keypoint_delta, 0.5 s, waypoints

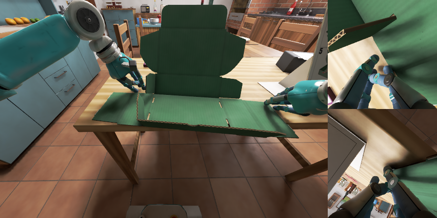R 357 218 260, 17 74 65, -97 3 22, 0, tips 0 20 111, 12 0 129, 0 24 130, -18 0 130. L -97 220 352, 39 91 17, 9 14 -99, 0, tips 0 -21 110, 17 0 130, 0 -24 130, -12 0 129. Base. Head 0 43. Camera 1012, 0 68 73, 100 0 0

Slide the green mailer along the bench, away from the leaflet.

R443500509501500499501500499t500501499i511500501m500497499r500500500 L452500487501500497502500497t500499499i500500500m500502500r492500501 B500500500 E500500
